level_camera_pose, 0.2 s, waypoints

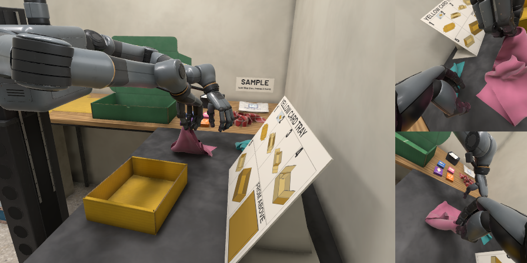R -33 309 870, -1 100 0, 56 0 83, 0, tips 17 42 121, 24 57 124, 6 56 124, -13 52 121. L 82 358 1009, -1 100 1, -65 -1 76, 34, tips 17 -21 124, 26 -72 125, 6 -72 124, -15 -73 121. Base. Camera 444, 0 35 93, 100 -1 0
R492577467499600500556500583000t500500500i500500500m500500500r500500500 L521589502499600501435499576034t500500500i500500500m500500500r500500500 B500500500

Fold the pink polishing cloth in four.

Rt501505499i500495498m500498499 L518593499499600501429499570035t500501500r500500499
